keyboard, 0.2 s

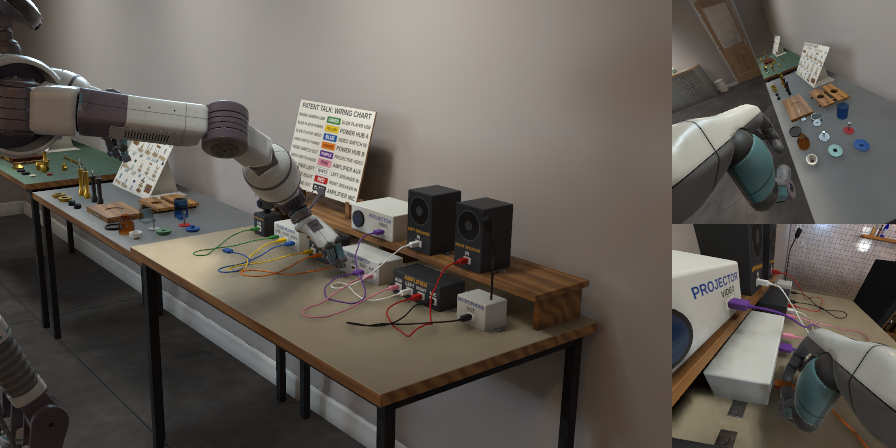R 6 750 2327, 34 93 17, 45 1 -89, 0, tips 21 44 133, 27 70 137, 9 56 78. L -730 533 2824, 20 97 14, 59 0 -81, 11, tips 24 -36 133, 26 -80 135, 8 -54 93. Base. Camera 1571, 0 26 97, 100 0 0

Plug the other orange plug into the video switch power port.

R> d2 w2
